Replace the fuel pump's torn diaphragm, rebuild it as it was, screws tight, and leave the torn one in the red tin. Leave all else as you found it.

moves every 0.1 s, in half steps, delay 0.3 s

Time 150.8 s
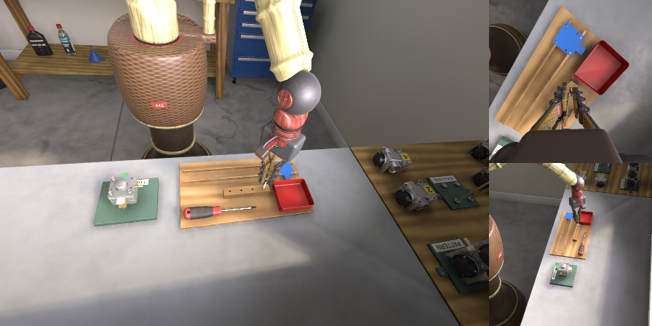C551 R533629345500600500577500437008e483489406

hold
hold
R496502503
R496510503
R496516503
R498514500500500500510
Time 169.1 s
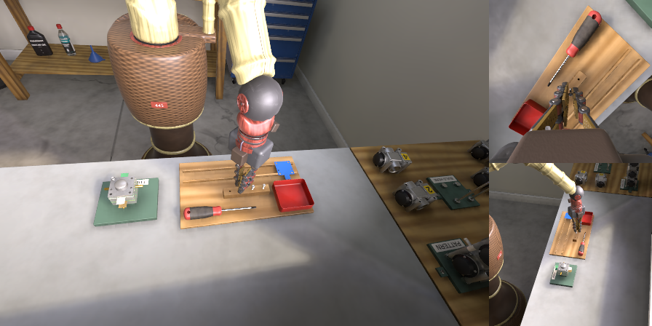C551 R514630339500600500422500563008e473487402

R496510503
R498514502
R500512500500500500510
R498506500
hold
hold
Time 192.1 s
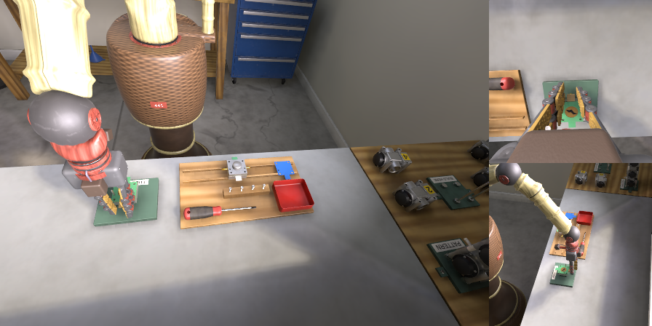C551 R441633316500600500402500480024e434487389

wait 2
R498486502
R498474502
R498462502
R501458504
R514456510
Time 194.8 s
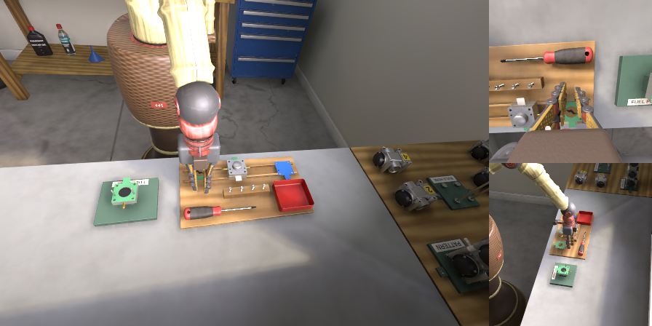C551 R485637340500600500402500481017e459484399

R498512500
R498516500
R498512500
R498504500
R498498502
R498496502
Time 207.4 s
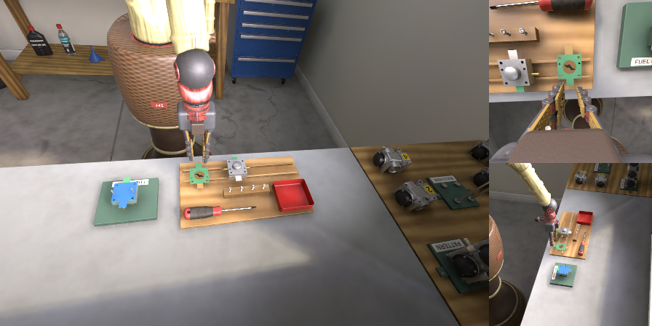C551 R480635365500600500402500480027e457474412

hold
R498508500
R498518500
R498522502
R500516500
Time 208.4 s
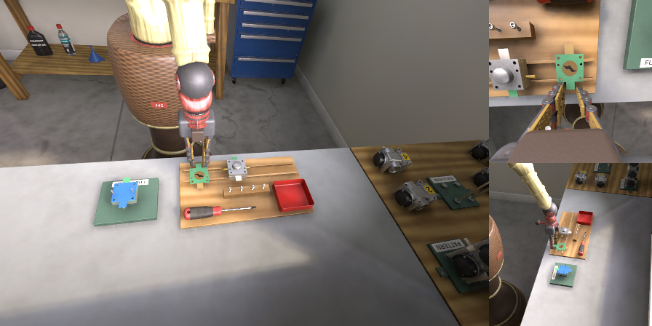C551 R480641365500600500402500480027e459478409

hold
hold
hold
hold
hold
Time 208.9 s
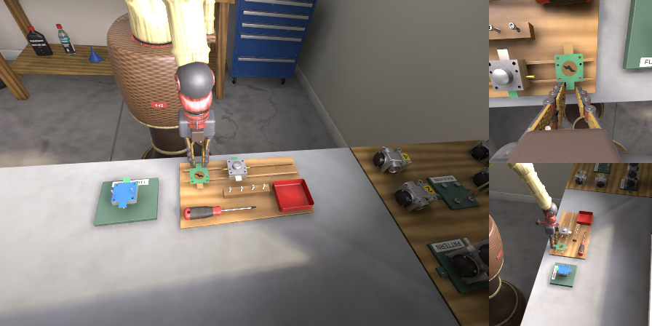C551 R480641365500600500402500481021e459478408

hold
R498486502
R498470502
R498446502
R494428501
R482412493
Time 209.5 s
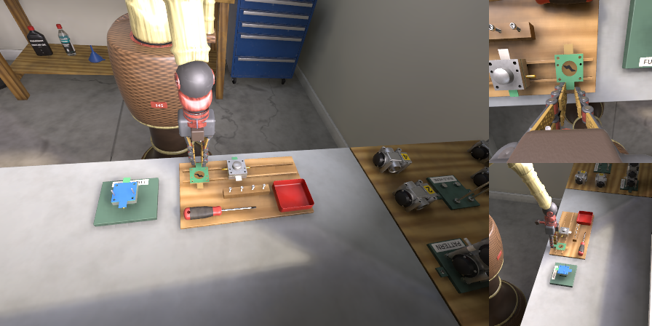C551 R480640365500600500402500481017e459478409

R462410483
R431436466
R404468453
R388492443
R384498442
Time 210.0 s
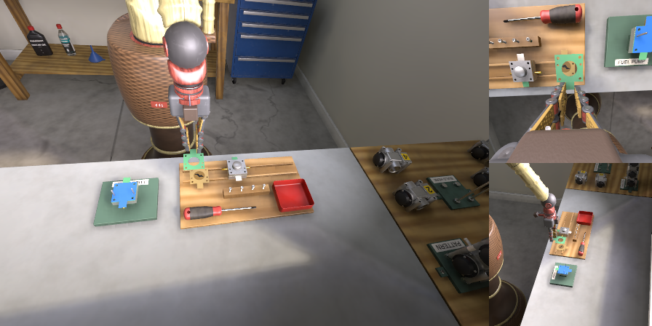C551 R476621363500600500402500481017e452467418

R384498444498498502500
R387498448
R402508455
R424520465
R458530479
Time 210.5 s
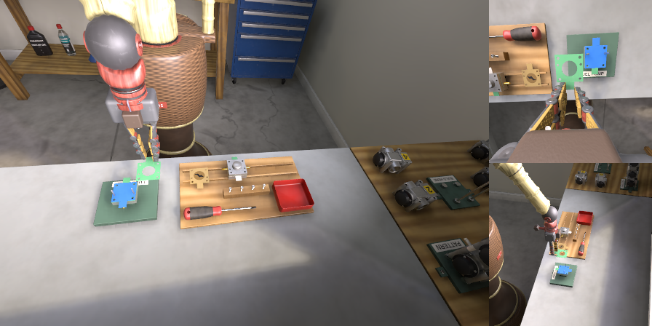C551 R451619349501600501402501481017e438467413

R482530493
R498518500
hold
hold
hold
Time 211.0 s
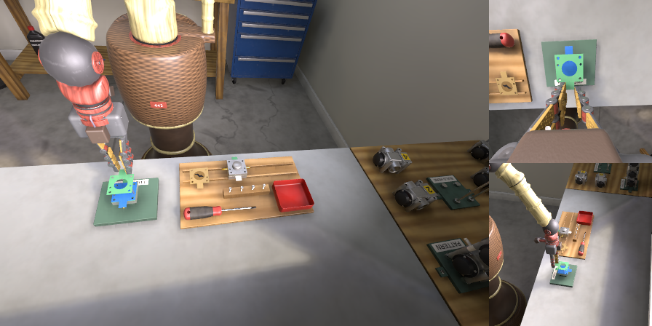C551 R435624342500600500402500480017e431472406

R496506501500500498500
R496514499501500496500
R498522498
R498524500
R498520502
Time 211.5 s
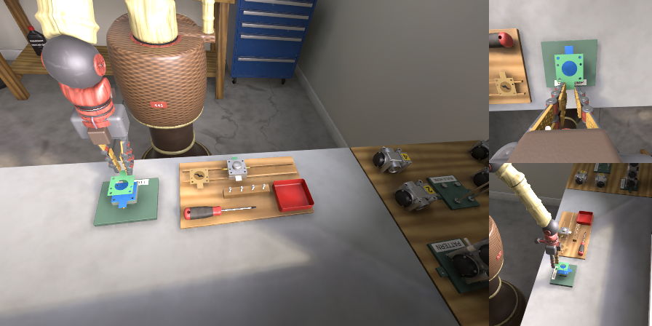C551 R435626342501600500402501480017e431472405

R499514504
R498506502
hold
hold
hold
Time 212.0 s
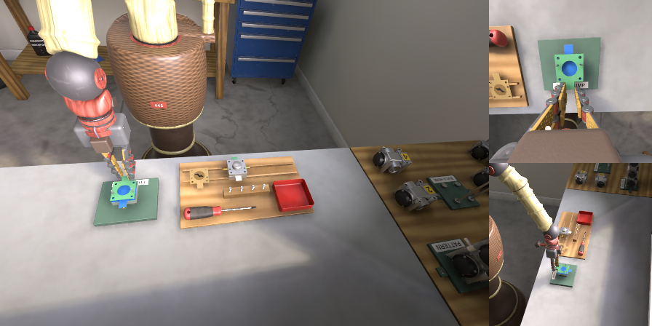C551 R435632341502600501402502480017e431476402

R498496502500500500510
hold
hold
hold
hold
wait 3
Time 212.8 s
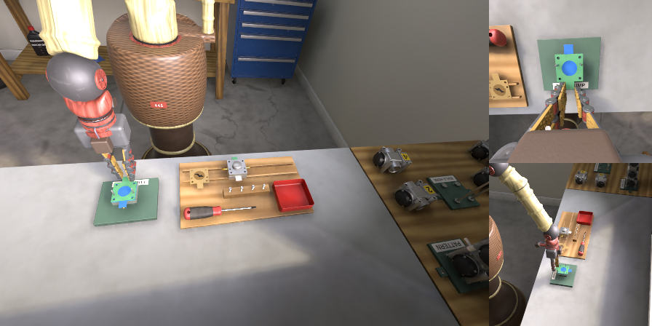C551 R435632341502600501402502480019e431476402

R500490500
R500478502
R509462504500492500537
R524450508500478500500
R554454515500454500500
R587472521500426500500
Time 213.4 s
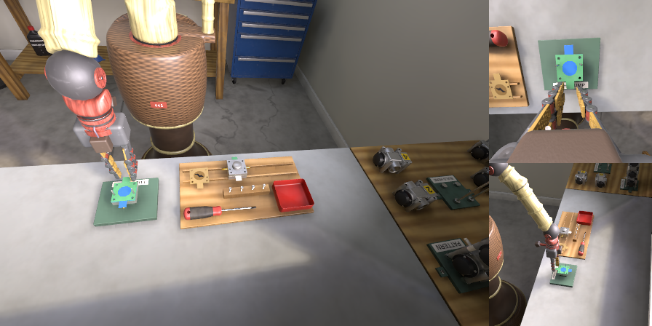C551 R435630341502600501402502480027e431475402

R611490526500406500500
R619498527498398500500
R619498527498398500500
R617496527498398500500
R611502526500402500500
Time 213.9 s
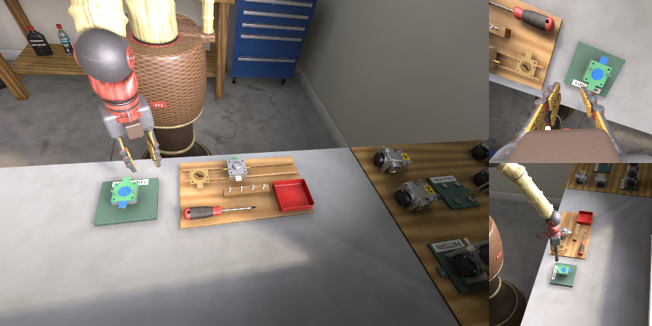C551 R452622345501600501423501437049e439470408

R600516524500410498500
R577536518500430498500
R549552511500456498500
R522556508500480498500
R505546503500494498500
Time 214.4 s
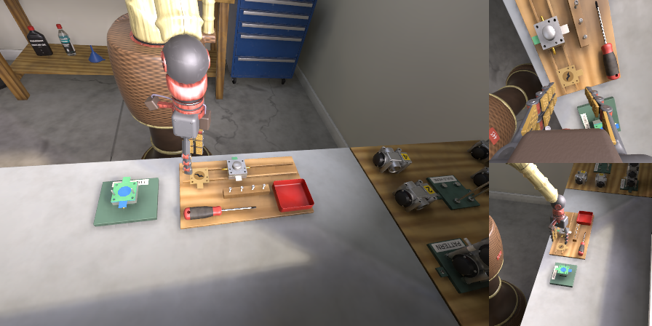C551 R481624352499600500499500400064e455472411

R498528502
R498510502500500498500
R498498502
hold
hold
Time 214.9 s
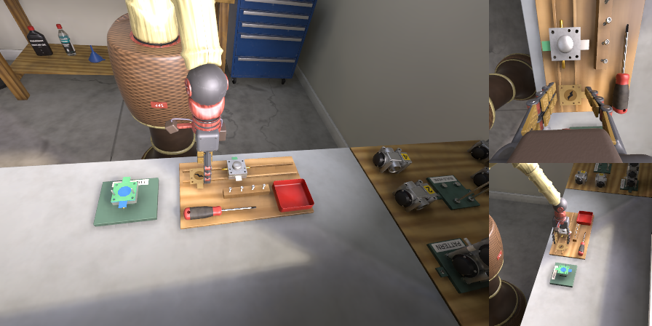C551 R488635353499600500520500402064e461480406

R498506500
R498516500
R496520503
R498516502
R496508503
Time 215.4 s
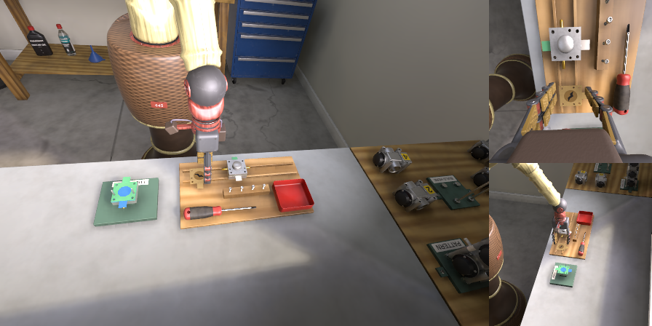C551 R488637353500600500520500402064e461480406

hold
hold
R498496502500500500488
hold
hold
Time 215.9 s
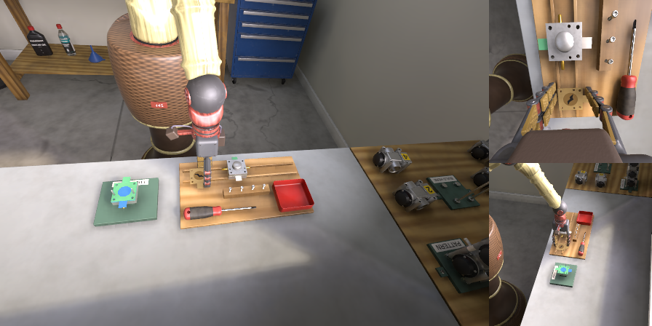C551 R488641353500600500520500402064e462483404

hold
hold
hold
hold
R498496500500500498496
hold
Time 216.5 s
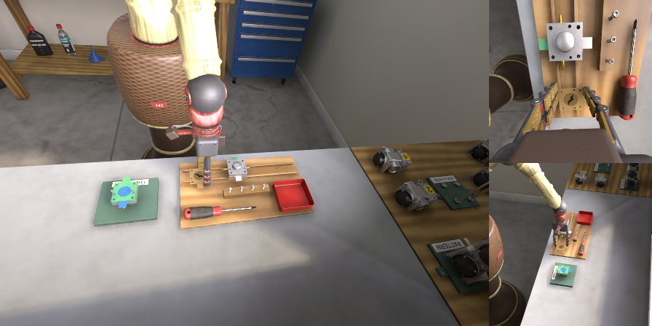C551 R488641353500600500520500402056e462483404

Re510496486
hold
hold
hold
R498498502498500500500
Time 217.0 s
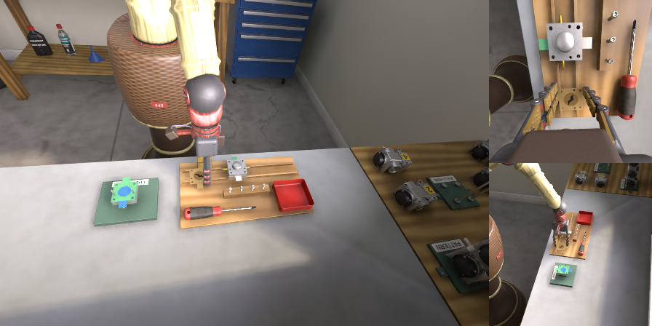C551 R488640353501600500520500402056e462482404

hold
hold
hold
R498486500
R498472500
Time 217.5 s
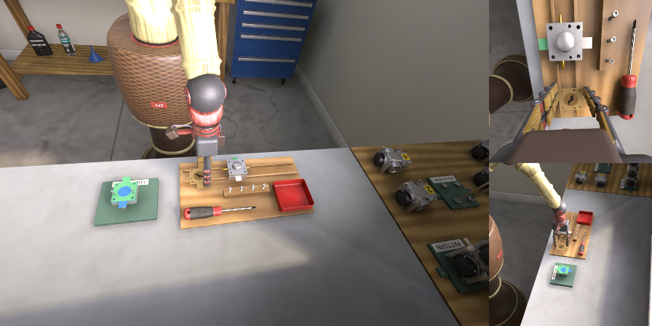C551 R488641353500600500520500402056e462482403

R498450502
R501434504500502500500
R518422497500514500500
R541424490502530500500
R574450482502550500500
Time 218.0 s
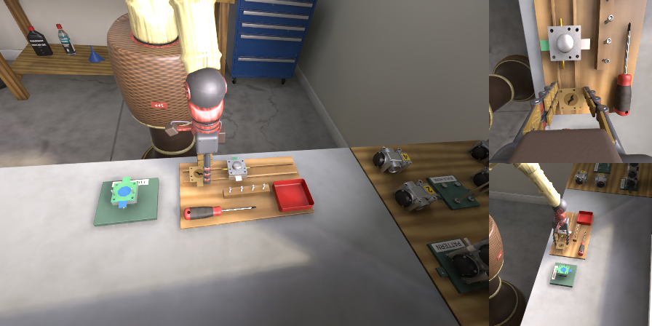C551 R488636353500600499520499402056e461479406

R601478475502568500500
R615498473500578500500
R617498472500580498500
R615496475499580496500
R613494475499580496500
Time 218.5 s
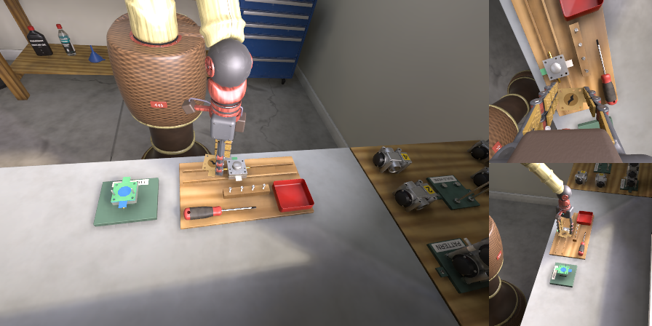C551 R502622350500600500487500401056e465475410

R613496473500580498500
R615498473500578498500
R613502475500576498500
R604510477498572498500
R572528483498554498500
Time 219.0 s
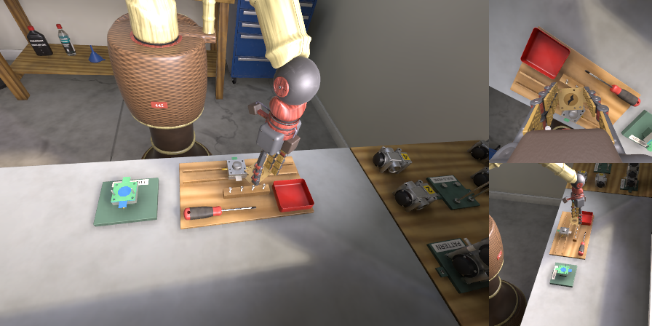C551 R529622343499600500430500428056e481486406

R541544490497532496500
R514544497499514496500
R502532502
R496514503
R496504503
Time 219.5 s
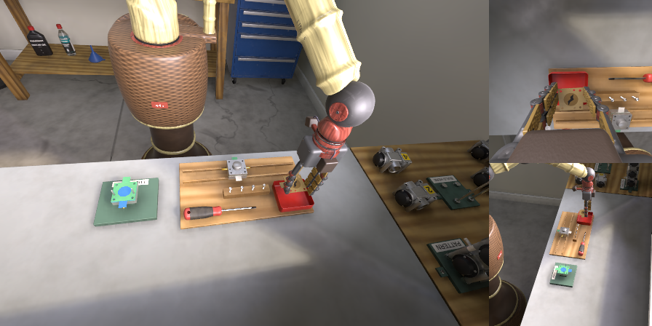C551 R555628337499600500402499480056e494501402

hold
hold
R496506503500502500500
R496514503500504502500
R499526504
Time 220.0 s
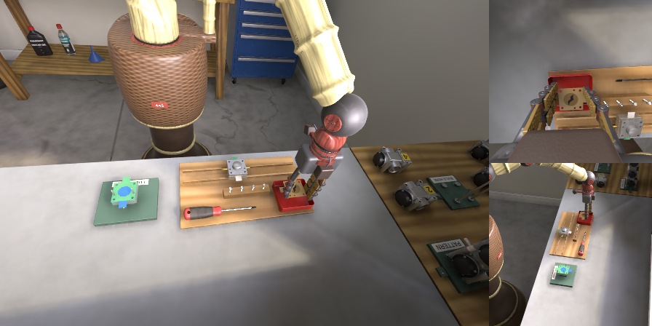C551 R555633337500600500402500482056e495504401

R500530502
R498530502
R496520503
R496506501
R496498503
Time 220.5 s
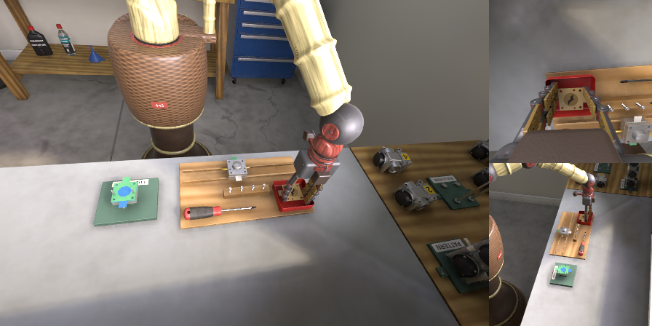C551 R555639337499600501401499483056e496508400

hold
R498496502
hold
hold
hold
hold
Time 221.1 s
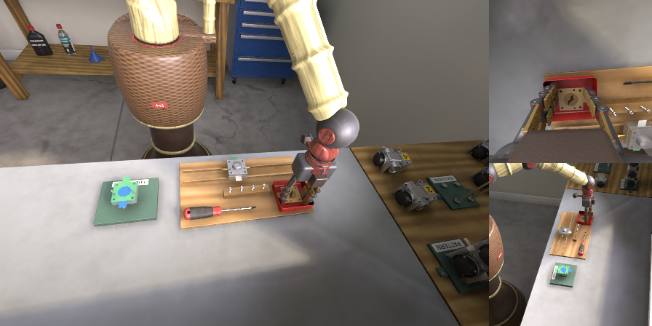C551 R555641337499600500401499483056e496510400

hold
hold
R498496502500500500510
R498496502500500500505
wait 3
R496486503
R496472503
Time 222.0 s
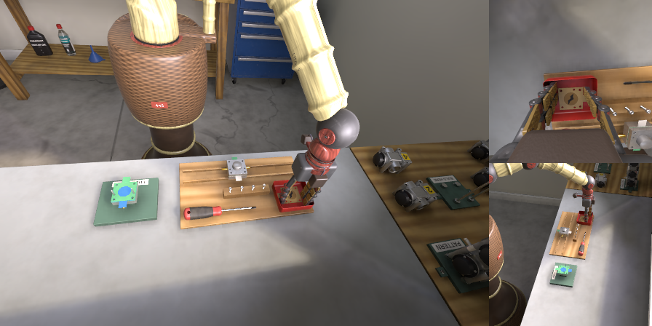C551 R555641337499600500401499483058e497510400

R494448503
R491430504500500498507
R472422513
R450426525500500500500
R422446541
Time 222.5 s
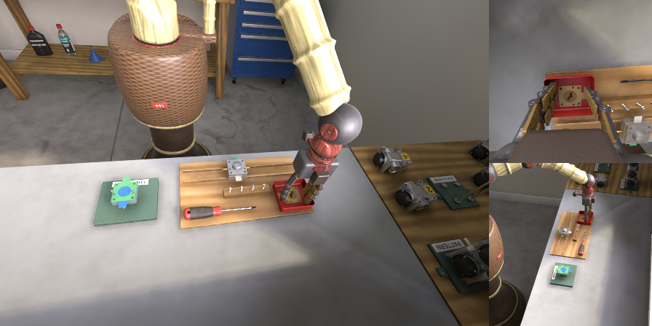C551 R555637337499600500401499483061e495507401

R401470549500498500500
R388490555
R386494555
R388496555500498502500
R392500554
